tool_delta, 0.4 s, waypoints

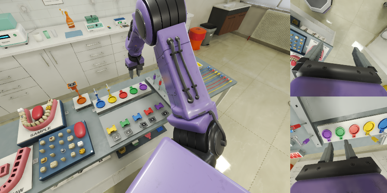R -63 470 594, -6 99 11, -86 0 -51, 36. L -533 307 -235, 0 100 0, -61 0 -80, 94. Base. Head -53 48. Camera 650, 0 75 66, 100 0 0

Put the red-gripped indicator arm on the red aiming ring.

R560355506501499501500 L500500500500500500500 B500500500
